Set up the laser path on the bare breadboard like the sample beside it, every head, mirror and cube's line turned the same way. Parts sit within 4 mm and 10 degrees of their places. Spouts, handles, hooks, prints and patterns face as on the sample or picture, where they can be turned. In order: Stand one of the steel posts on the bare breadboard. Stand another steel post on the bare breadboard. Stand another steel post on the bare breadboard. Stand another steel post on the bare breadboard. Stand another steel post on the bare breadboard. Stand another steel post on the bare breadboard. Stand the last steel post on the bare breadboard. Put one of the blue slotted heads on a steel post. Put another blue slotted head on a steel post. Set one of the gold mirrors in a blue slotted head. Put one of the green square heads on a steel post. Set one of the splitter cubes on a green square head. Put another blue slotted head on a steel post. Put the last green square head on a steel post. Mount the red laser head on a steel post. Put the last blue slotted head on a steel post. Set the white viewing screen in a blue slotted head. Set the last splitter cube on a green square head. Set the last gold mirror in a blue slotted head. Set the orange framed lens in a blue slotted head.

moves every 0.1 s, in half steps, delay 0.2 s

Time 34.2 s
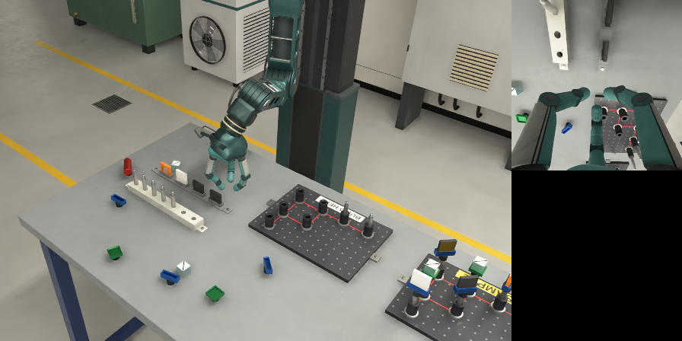C537 R484706511501600500592499539026t500479652i518510652m481511653e525666576

R398502513500508502500
R408502513500506502500
R420504511500506502500
R435508508
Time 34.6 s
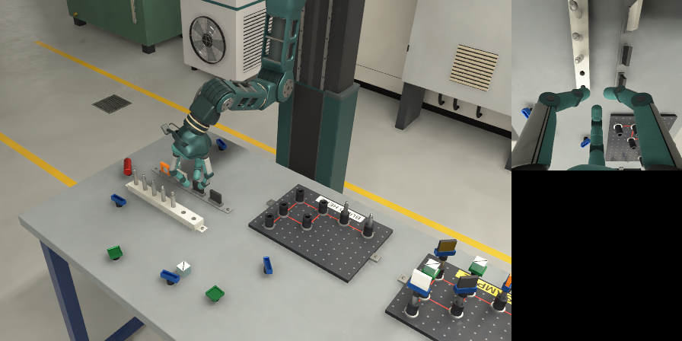C537 R463706514501600500594499534026t500479652i518510652m481511653e519665570

R454522505500502502500
R475538503500502502500
R491548502
R498550502
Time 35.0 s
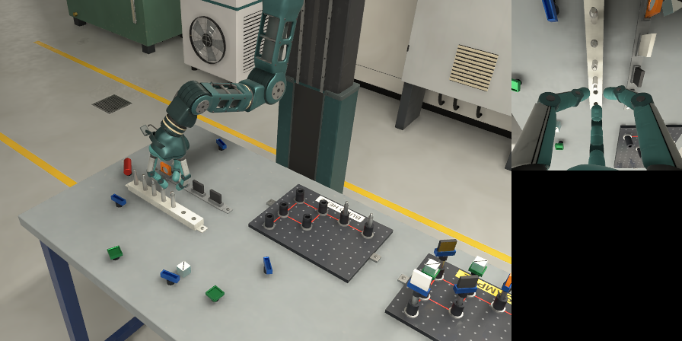C537 R453711515501600500595499532026t500479652i518510652m481511653e515665567

R502542500
R502528498
R500516498
hold
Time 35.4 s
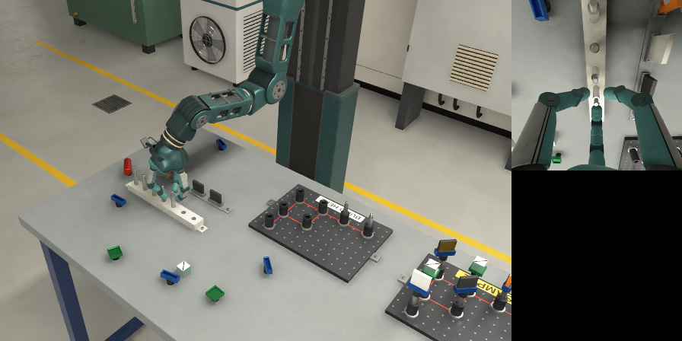C537 R453719515500600500595500532026t500479652i518510652m481511653e515665568

hold
Rm501499499
Rt500504500i497498500m505497499
Rm505497500
Rt500504500i496498500
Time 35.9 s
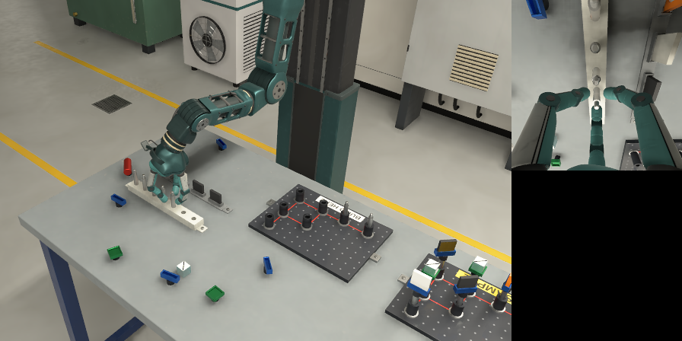C537 R452720515500600500595500532025t500479652i518510652m482511652e515665568

Rt500504500i496498500m504498500
Rt500504501i496498501m505497500
Rt500504500i496498500m505497500
Rt500505500i496497500m505497500
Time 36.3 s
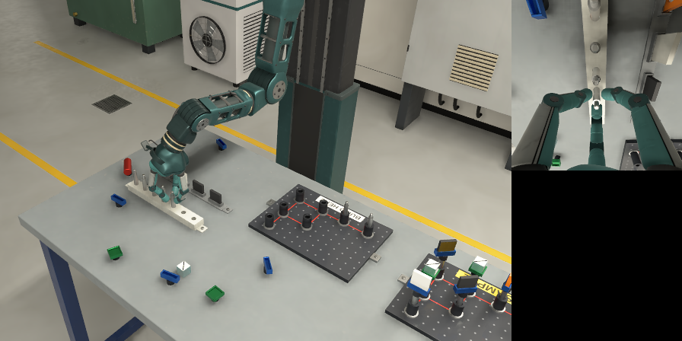C537 R452720515500600500595500532014t500485652i514508652m487507653e515665568

Rt500501500i495497500m501499500
Rt500506497i492495496m509495495
Rt500515491i481489487m520489486
Rt500521487i474485480m527485479
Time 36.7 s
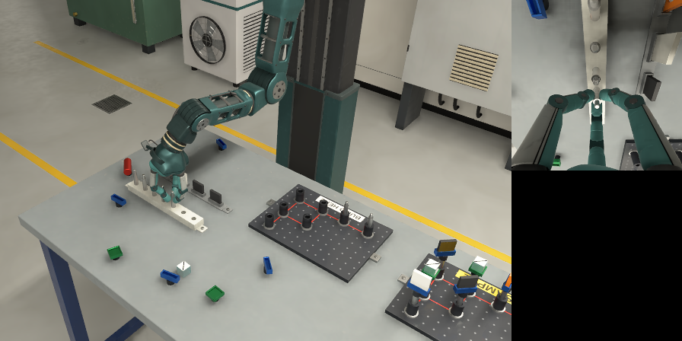C537 R452720515500600500595500532009t500487653i511507654m489506654e515665568

Rt500517491i479488485m522487485
R500490500t500516491m521488485
R500478500
R500460500
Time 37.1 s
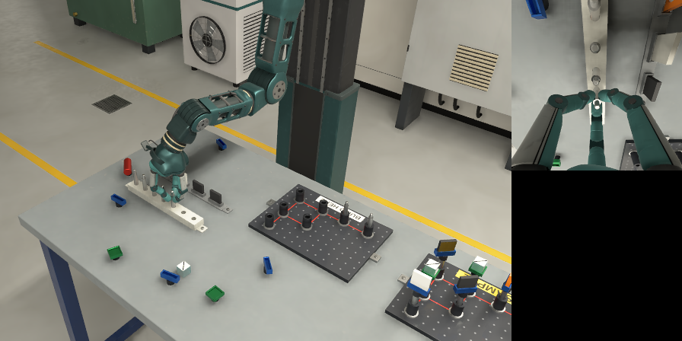C537 R452720515500600500595500532006t500488652i510506653m491505652e515665568

R502444500
R515444499
R535460499500498500500t500517490i478487484m522487484
R562478498500494500500t500519489i475486481m525485481
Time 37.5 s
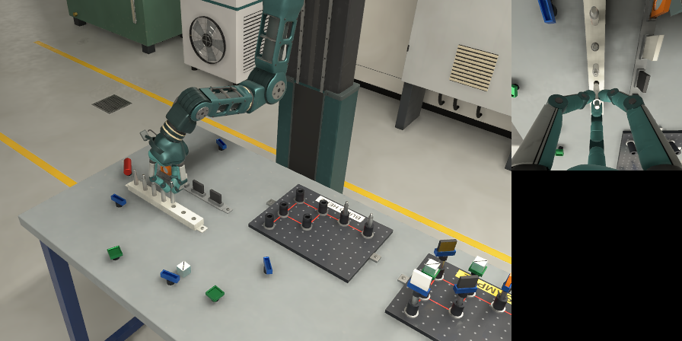C537 R453709515500600499595500532006t500488652i510506652m491505652e515665568

R584490496500492500500t500521487i473484478m527484478
R600496497500492500500t500522486i472484477m528483477
R607498496500492498500
R607498494500492498500
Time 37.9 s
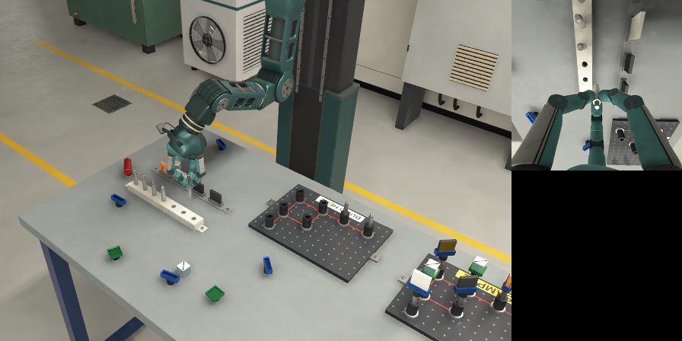C537 R470706515499600499593501536005t500489652i510506652m491505652e523666574

R607498494500490498500
R607498496500490498500
R607498496500492498500
R607498494500492498500
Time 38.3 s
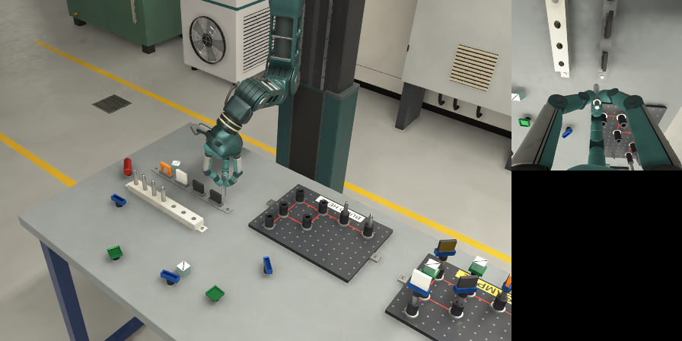C537 R492706514499600500591501542005t500489652i510506652m491505652e527666583

R607498494500492498500
R609498495500492498500
R609500495500492498500
R607500494500490498500
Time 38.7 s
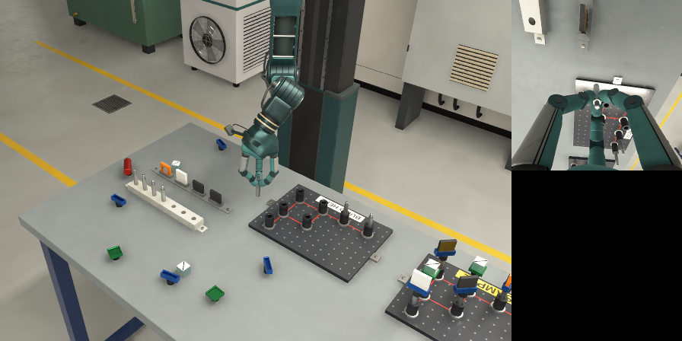C537 R515705514499600500588501548005t500489652i510506652m491505652e526666585

R607500494500490498500
R605500494500492498500
R599500495500492498500
R584504496
